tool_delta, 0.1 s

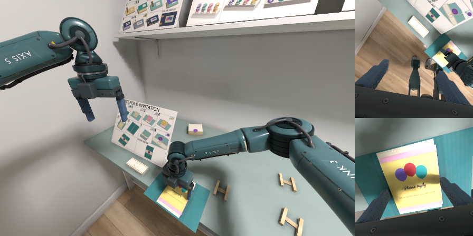R -1 504 280, -1 100 0, 85 1 -52, 100. L -219 183 321, 0 100 0, 100 0 -4, 97. Base. Camera 534, 0 50 87, 100 0 0

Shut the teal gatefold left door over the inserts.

R501506474500500500460 L493522544500500509460 B500500500
